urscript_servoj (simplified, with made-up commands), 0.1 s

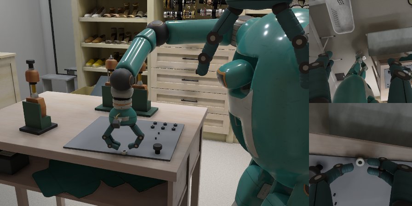R joints 98 32 -98 80 96 -66 79, 495 -39 25, 0 0 -100, 98 -22 0, 28, tips 0 -23 129, 12 22 131, -12 22 131. L joints 107 113 -67 111 -62 111 -7, 301 437 381, -1 0 -100, 82 -58 -1, 126, tips 0 75 145, 12 -74 147, -12 -74 147. Torso joints 473. Base. Camera 485 837 466, -10 -95 -31, -99 10 0
right: servoj([1.7032, 0.5575, -1.7097, 1.3910, 1.6732, -1.1433, 1.3763])
right: rq_move(199)
right: set_thumb([0.000, -0.023, 0.129])
right: set_index([0.012, 0.022, 0.131])
right: set_middle([-0.012, 0.022, 0.131])
left: servoj([1.8697, 1.9707, -1.1671, 1.9365, -1.0850, 1.9453, -0.1248])
left: rq_move(0)
left: set_thumb([0.000, 0.075, 0.145])
left: set_index([0.012, -0.074, 0.147])
left: set_middle([-0.012, -0.074, 0.147])
set_torso([0.473])
set_base([0.000, 0.000, 0.0000])

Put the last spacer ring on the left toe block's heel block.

right: servoj([1.6811, 0.5436, -1.7151, 1.3733, 1.6570, -1.1282, 1.3739])
right: set_middle([-0.012, 0.022, 0.130])
set_base([0.000, 0.000, -0.0001])
